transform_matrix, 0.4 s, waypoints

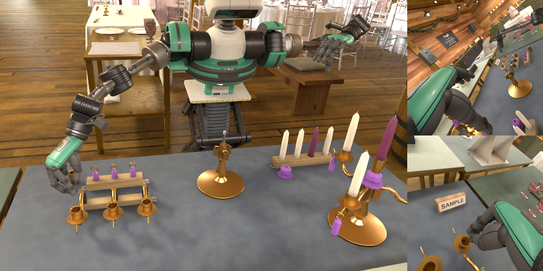R 655 -573 163, 19 13 -97, 53 -85 -1, 0, tips 14 40 124, 23 48 125, 6 49 125, -10 41 61, -21 40 55. L 382 263 392, 25 -44 -87, -43 75 -50, 96, tips 15 12 123, 21 -106 124, 4 -106 125, -13 -107 122, -28 -104 102. Base. Camera 1386 -409 716, -85 21 -49, 22 97 4
right matrix: 0.826 0.531 0.189 0.655 0.515 -0.847 0.130 -0.573 0.229 -0.010 -0.973 0.163; gripper: 0.000; thumb: 0.014 0.040 0.124; index: 0.023 0.048 0.125; middle: 0.006 0.049 0.125; ring: -0.010 0.041 0.061; little: -0.021 0.040 0.055
left matrix: -0.866 -0.435 0.246 0.382 -0.500 0.748 -0.437 0.263 0.006 -0.502 -0.865 0.392; gripper: 0.096; thumb: 0.015 0.012 0.123; index: 0.021 -0.106 0.124; middle: 0.004 -0.106 0.125; ring: -0.013 -0.107 0.122; little: -0.028 -0.104 0.102
base: 0.000 0.000 0.000

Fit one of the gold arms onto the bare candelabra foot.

right matrix: 0.830 0.524 0.190 0.655 0.508 -0.852 0.129 -0.572 0.229 -0.010 -0.973 0.129; gripper: 0.053; thumb: 0.015 0.011 0.124; index: 0.025 0.080 0.126; middle: 0.006 0.078 0.126; ring: -0.010 0.041 0.064; little: -0.021 0.039 0.059
left matrix: -0.866 -0.435 0.246 0.382 -0.500 0.748 -0.437 0.263 0.006 -0.501 -0.865 0.392
